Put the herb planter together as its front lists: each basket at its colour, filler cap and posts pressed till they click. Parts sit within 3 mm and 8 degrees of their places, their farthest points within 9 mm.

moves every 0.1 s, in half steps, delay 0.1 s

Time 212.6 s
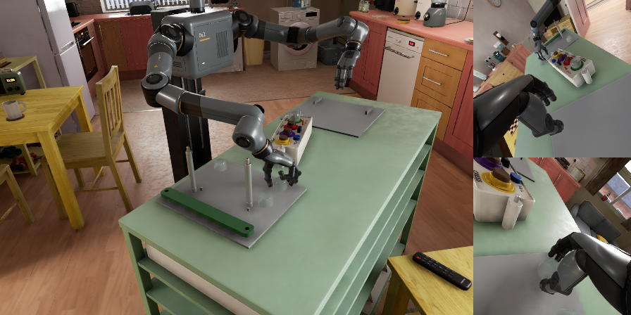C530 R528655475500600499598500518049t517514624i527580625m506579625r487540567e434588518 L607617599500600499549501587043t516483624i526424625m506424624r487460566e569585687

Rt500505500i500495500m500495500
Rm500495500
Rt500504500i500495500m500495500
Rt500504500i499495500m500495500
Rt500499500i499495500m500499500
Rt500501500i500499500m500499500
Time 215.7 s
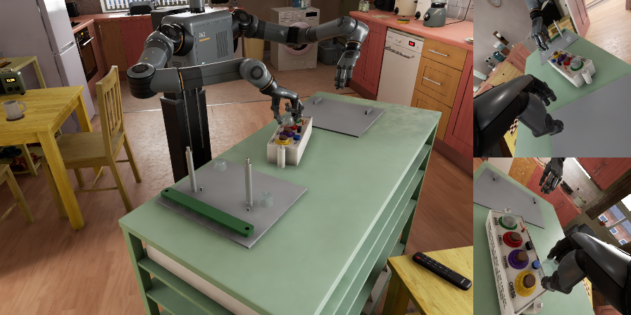C530 R542623531512599493595491530037t517519624i526572625m506573625r487541559e426582516 L607617599500600499549501587043t516483624i526424625m506424624r487460566e569585687

R521514598498492493500
R519522592499494494500
R514530571499496494500
R510536547
R505532526500498497500
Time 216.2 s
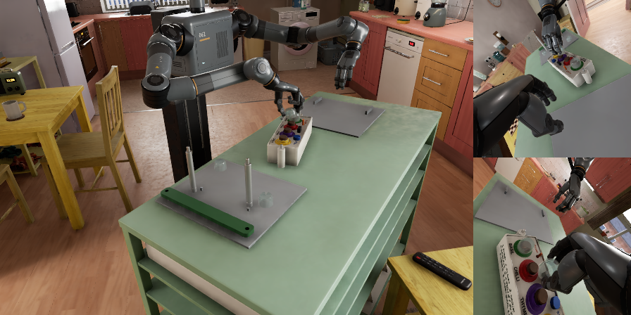C530 R548629554517598491593487535037t517519624i526572625m506573625r487541559e434593519 L607617599500600499549501587043t516483624i526424625m506424624r487460566e569585687

R503524510
R499514502
hold
hold
R500498500
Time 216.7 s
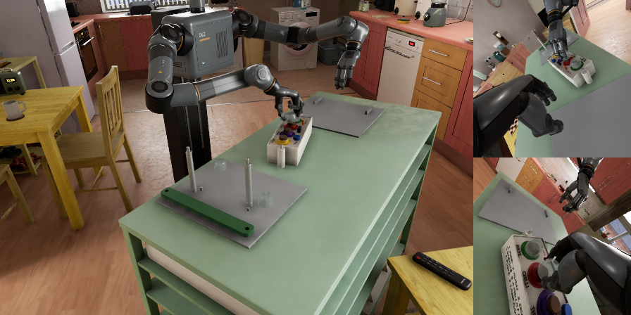C530 R548633557518598491592486536037t517519624i526572625m506573625r487541559e434595520 L607617599500600499549501587043t516483624i526424625m506424624r487460566e569585687

hold
Rt502507499r500501499
hold
hold
R499504502500498500500
R498510503500496500500
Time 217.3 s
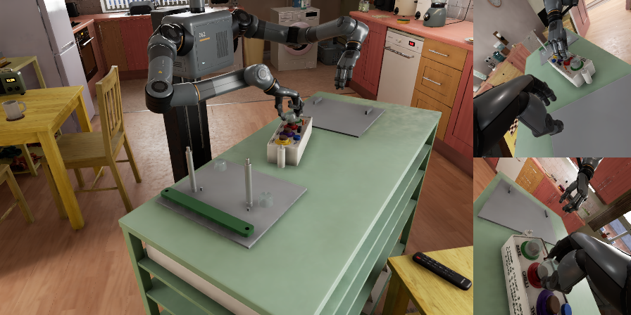C530 R548634557518598491592486536037t518519624i526572625m506573625r487542558e434595520 L607617599500600499549501587043t516483624i526424625m506424624r487460566e569585687

R496514502
R497514500
R500510500
R500506500
R503504500t499507499
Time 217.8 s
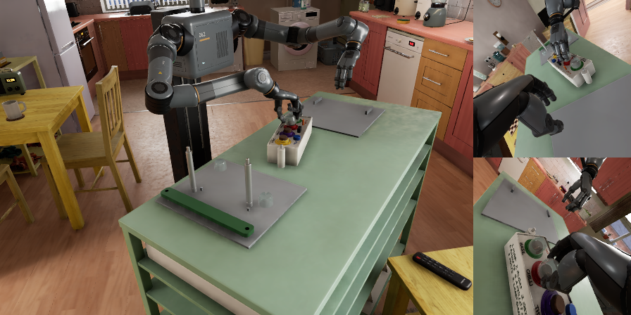C530 R548637557518598492592486537037t518519624i526572625m506573625r487542558e433596521 L607617599500600499549501587043t516483624i526424625m506424624r487460566e569585687

R504502498
R504502498
R503502500502500504500
R503502500504500511500
R506502499507500518500
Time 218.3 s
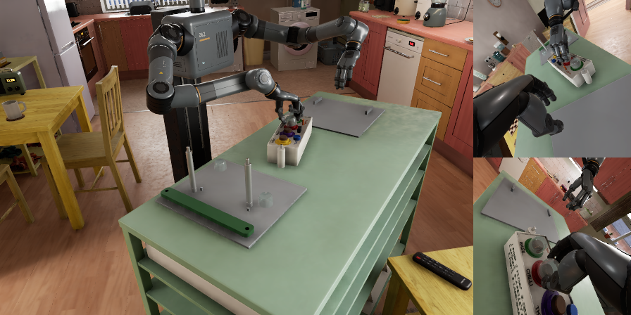C530 R549637557515599493592489537037t517519624i526572625m506573625r487542558e435595521 L607617599500600499549501587043t516483624i526424625m506424624r487460566e569585687

R507504498509502522500
R507504498507502520500
R504506498505500514500
R499508502
hold
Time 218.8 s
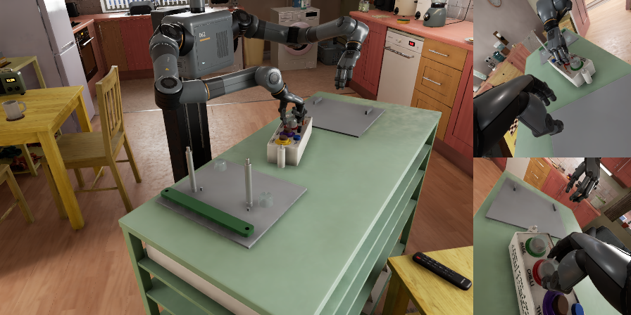C530 R549639557500600499593500536037t517519624i526572625m506573625r487542558e442592520 L607617599500600499549501587043t516483624i526424625m506424624r487460566e569585687

hold
R498500499
hold
hold
R500498500
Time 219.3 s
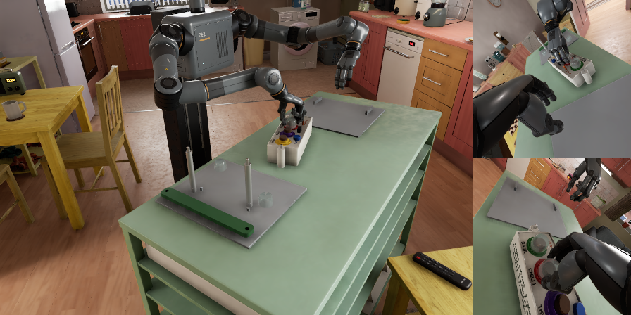C530 R549639557501600499593500536037t517519624i526572625m506573625r487542558e442593520 L607617599500600499549501587043t516483624i526424625m506424624r487460566e569585687

hold
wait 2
R502500501t501505499i500497499m500497499
R502502501t500502500i500499500m500499500
Rt500499500i500501500m500501500
Rt500499500i500502500m500502500
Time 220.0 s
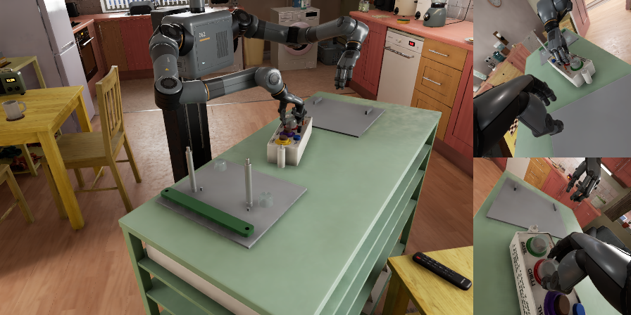C530 R549639557501600499593500536038t517518624i526573625m506573625r487542558e442593520 L607617599500600499549501587043t516483624i526424625m506424624r487460566e569585687

Rt500498500i500502500m500502500
Rt500498500i500503500m500503500
Rt500495500i501507500m500505500r500499501
Rt500497500r500499505
Ri500504500r500499505
Rr500499506
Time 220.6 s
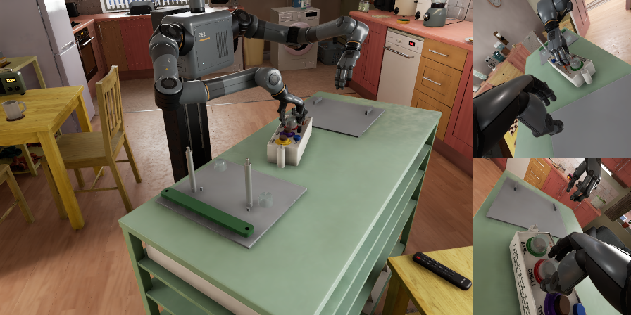C530 R549640557501600499593500536050t516513624i527580625m506579625r487541561e442593520 L607617599500600499549501587043t516483624i526424625m506424624r487460566e569585687

Rr500499504e496526512
Ri500499500r500499503e495554526
R502498501r500500502e497566538
R503498500498500499500e499566544
R501498498e500562547
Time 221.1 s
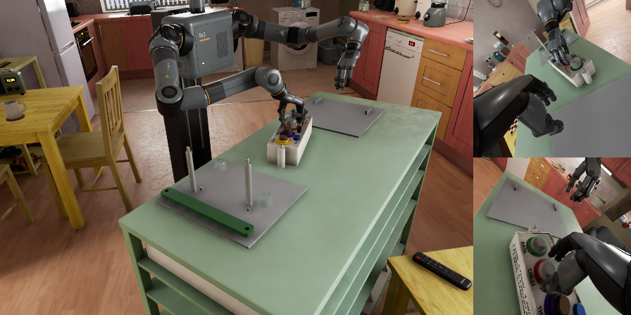C530 R550639557501600499593500536050t516513624i527580625m506580625r487540566e441606528 L607616599500600499549501587043t516483624i526424625m506424624r487460566e569585687

Re500540533
R500500500
hold
hold
hold
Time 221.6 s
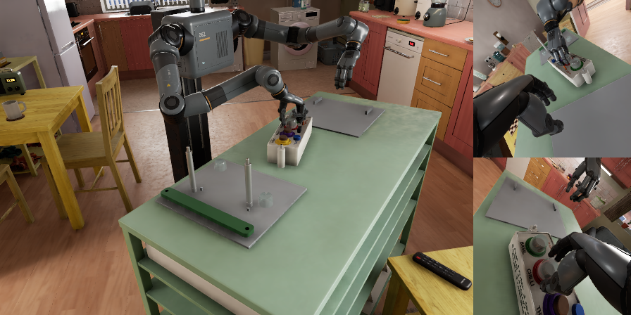C530 R549640557501600499593500536050t516513624i527580625m506580625r487540566e442611532 L607617599500600499549501587043t516483624i526424625m506424624r487460566e569585687

R500490500
R500480500t500498500i500503500m500503500
R498468499t500496500i500504500m500504500
R494458495500502500500
R473458482502510501500
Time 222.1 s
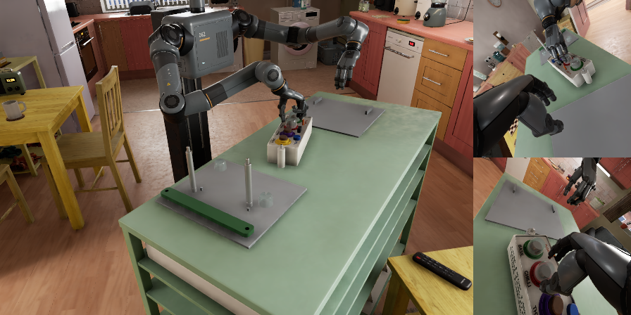C530 R549633556501600498594500535056t516510624i527583625m506583625r487540567e442609530 L607617599500600499549501587043t516483624i526424625m506424624r487460566e569585687

R451466468502518501500
R431476456499524502500
R420486447499528502500
R415494444502530501500
R413500442502532501500
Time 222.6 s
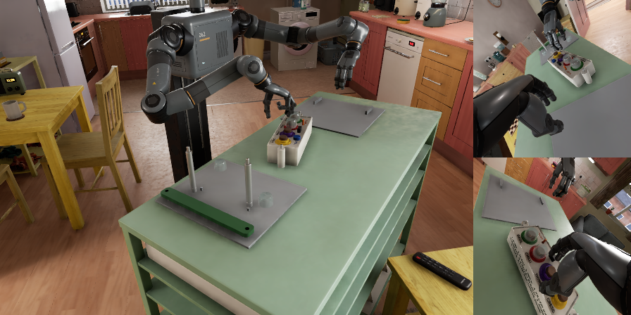C530 R528627543500600499599500510057t516509624i527584625m506584625r487540567e422607529 L607617599500600499549501587043t516483624i526424625m506424624r487460566e569585687

R413502442500532503500
R415502444500532503500
R415500444499532502500
R414502441499530502500e412486537
R414504441500530503500
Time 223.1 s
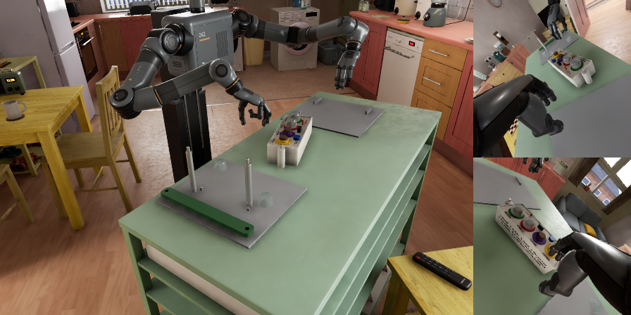C530 R507627529500600499599500483057t516509624i527584625m506584625r487540567e396603535 L607617599500600499549501587043t516483624i526424625m506424624r487460566e569585687

R414506441502532501500
R416516442500532500500
R420528443499530502500
R431546448499526502500
R445560456497520500500
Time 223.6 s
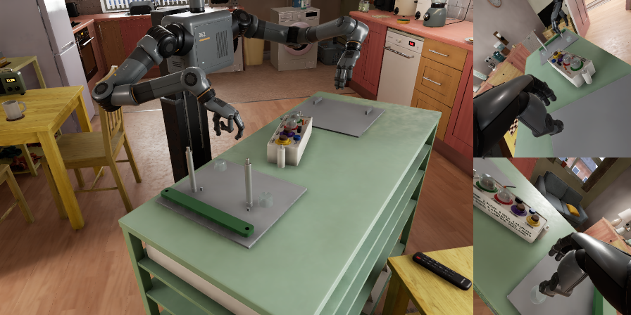C530 R485633514499600500590500457057t516509624i527584625m506584625r487540567e378602551 L607616599500600499549501587043t516483624i526424625m506424624r487460566e569585687

R466562472497514500500
R484554485497508500500
R493540492
R497526498
R498514499
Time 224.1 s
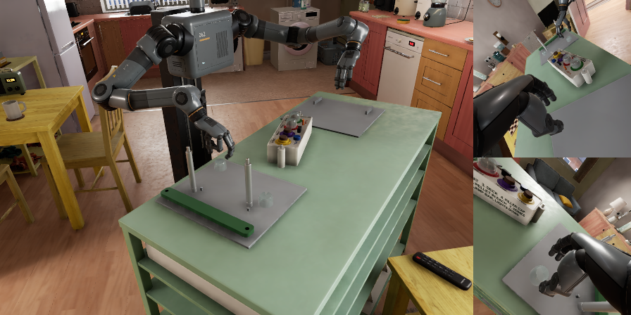C530 R479646510499600498587500451057t516509624i527584625m506584625r487540567e376604557 L607617599500600499549501587043t516483624i526424625m506424624r487460566e569585687

hold
R500500500
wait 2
R499506502
R499512502502502501500t500504500i500498500m500497500
R499520502t501503500i500499500m500499500
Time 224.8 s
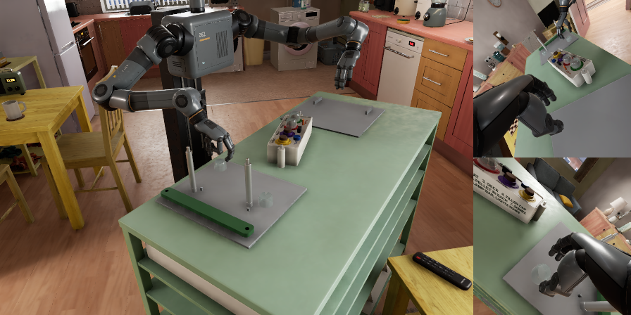C530 R479648510499600499587500451057t516510624i527583625m506583625r487540567e376605558 L607617599500600499549501587043t516483624i526424625m506424624r487460566e569585687

R500526503t501507500i500497500m500497500r500500498
R500526503t501500500i500500499m500499500r500500501
R500524500t500503500i500498500m500497500r500500499
R500522500t500499500m500499500r500500501
R500516500
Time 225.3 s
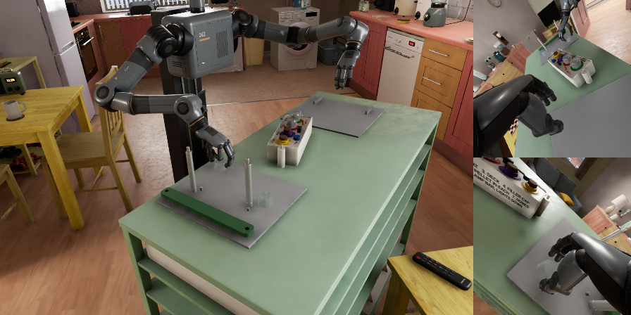C530 R479655510498600499587501450049t517514624i527581625m506580625r487540566e377607559 L607617599500600499549501587043t516483624i526424625m506424624r487460566e569585687

hold
R500502500
Rt500502500i500497500m500497500
Rt500505500i500495500m500495500
Ri500495500m500495500
Rt500504500i499495500m500495500
